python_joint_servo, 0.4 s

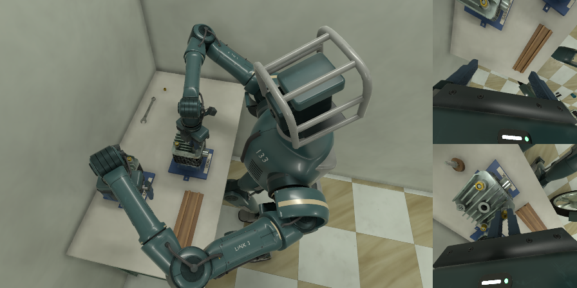R joints 115 34 -98 124 -69 84 -142, 328 -91 205, 0 -1 -100, -76 65 0, 12. L joints 106 28 -85 79 -78 104 -37, 510 132 277, 1 0 -100, -100 1 -1, 110. Torso joints 352. Base. Camera 271 432 1016, -3 -54 -84, -100 3 1
right.servo_j([2.010, 0.597, -1.717, 2.159, -1.208, 1.471, -2.484])
right.gripper.move(0.012)
left.servo_j([1.848, 0.482, -1.486, 1.385, -1.366, 1.818, -0.643])
left.gripper.move(0.110)
torso.move(0.352)
base.move(0.000, 0.000, 0.000)

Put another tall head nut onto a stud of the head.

right.servo_j([1.994, 0.597, -1.728, 2.167, -1.231, 1.459, -2.477])
right.gripper.move(0.008)
